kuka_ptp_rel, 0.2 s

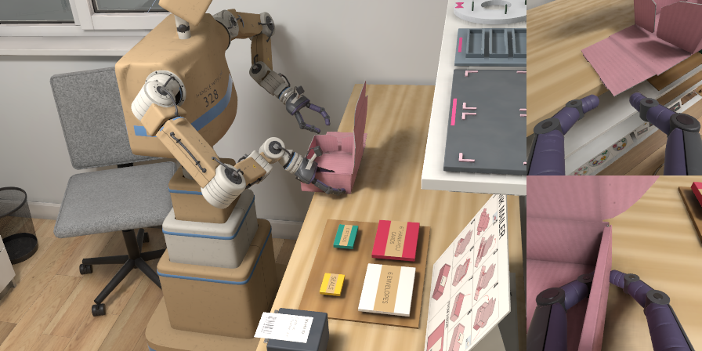R joints 51 25 -98 107 41 -74 145, 488 -114 17, 82 7 -56, 7 -100 -2, 0, tips 0 -17 145, 0 0 145. L joints 27 74 -95 133 40 -27 124, 350 264 20, 79 -36 -49, -48 -87 -12, 34, tips 0 26 146, 0 -25 146. Torso joints 453. Base. Camera 847 -1772 1140, -29 80 -53, 96 27 -11

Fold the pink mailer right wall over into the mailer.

R: PTP_REL {A1 0.06, A2 0.01, A3 0.02, A4 0.09, A5 0.00, A6 -0.10, A7 -0.04}
R: GRIP(0.0)
L: PTP_REL {A1 -3.93, A2 -8.79, A3 -1.58, A4 -4.39, A5 12.99, A6 -3.55, A7 -0.99}
L: GRIP(34.6)
SET_base({forward 0.0, left 0.3, turn_left -0.01})
